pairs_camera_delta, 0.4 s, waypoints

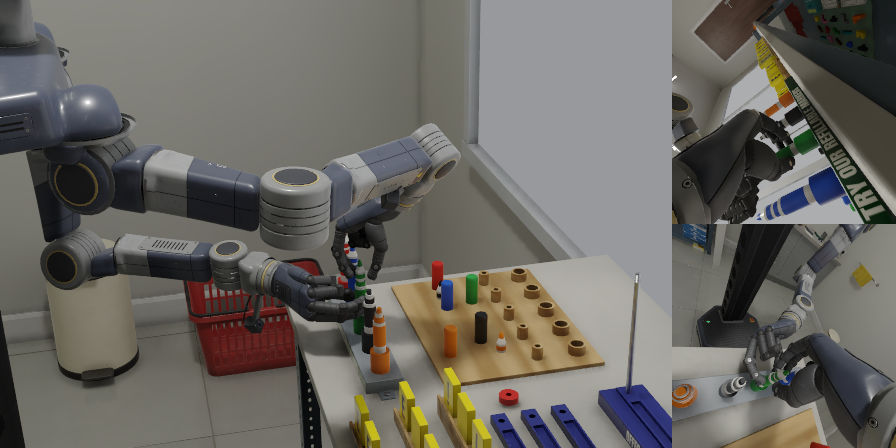R 41 74 1745, 4 91 41, -91 -13 38, 20, tips 15 29 124, 24 64 125, 6 65 125, -10 40 65, -21 39 59. L 36 125 1767, 100 -2 8, -8 -40 91, 12, tips 15 -33 124, 24 -60 126, 7 -60 124, -10 -43 56, -22 -42 51. Base. Camera 905, -4 -91 -41

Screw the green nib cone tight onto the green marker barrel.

R: position x=+0 y=+1 z=+0 rotation rx=+0.3 ry=+0.8 rz=+0.6 grip=-10 thumb thumb_x=+0 thumb_y=+5 thumb_z=+0 index index_x=+0 index_y=-4 index_z=+0 middle middle_x=+0 middle_y=-5 middle_z=+0 ring ring_x=+0 ring_y=+0 ring_z=+0 little little_x=+0 little_y=+1 little_z=-1 | L: position x=+0 y=+0 z=+0 grip=-12 thumb thumb_x=+1 thumb_y=-19 thumb_z=-7 index index_x=-2 index_y=+11 index_z=-4 middle middle_x=-1 middle_y=+8 middle_z=-3 ring ring_x=+0 ring_y=+1 ring_z=+0 little little_x=+1 little_y=+1 little_z=+0 | base forward=+0 left=+0 turn_left=+0.0
